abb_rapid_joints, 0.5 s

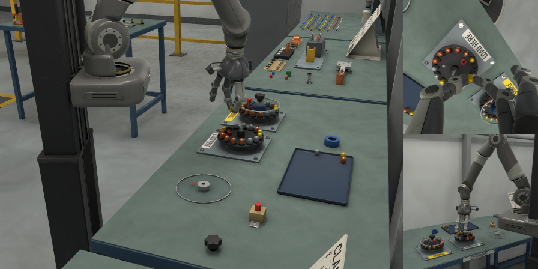R joints -18 22 -3 130 0 33 -114, 443 118 139, -2 4 -100, -40 92 5, 9, tips 0 -18 175, 30 95 176, 0 14 177, -30 95 176. Torso joints 873. Base. Camera 316 -1314 666, 1 91 -41, 100 -2 0
MoveAbsJ [-18.3,21.9,-3.3,130.0,-0.4,33.1,-113.8], vmax, fine, tool0;
g_MoveTo 9.4;
Set_thumb [0.0,-18.5,175.1];
Set_index [30.3,95.3,175.9];
Set_middle [0.0,14.2,177.2];
Set_ring [-30.3,94.9,176.5];
Set_torso [873.2];
Set_base [0.0,0.0,0.0];

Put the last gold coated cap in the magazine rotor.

MoveAbsJ [-18.0,30.3,-0.6,130.0,2.5,23.5,-111.8], vmax, fine, tool0;
g_MoveTo 0.0;
Set_thumb [0.0,-8.0,171.1];
Set_index [30.3,95.5,175.7];
Set_middle [0.0,-1.5,170.5];
Set_ring [-30.3,95.2,176.2];
